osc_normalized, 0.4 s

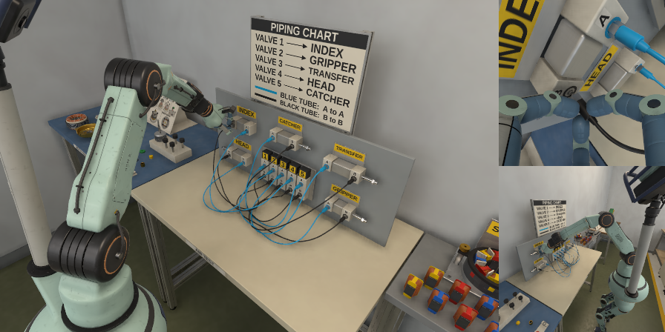R 646 290 234, 71 2 -71, -71 -3 -71, 10, tips 0 -12 132, 12 7 132, -12 5 132. Base. Camera -125 -561 799, 61 58 -55, 69 -72 0

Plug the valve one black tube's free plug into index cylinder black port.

[0.036, 0.003, 0.002, -0.006, -0.120, 0.003, 1.00, 0.000, 0.012, -0.013, 0.012, -0.008, 0.010, -0.012, -0.007, 0.016, 0.000, 0.000, 0.000]
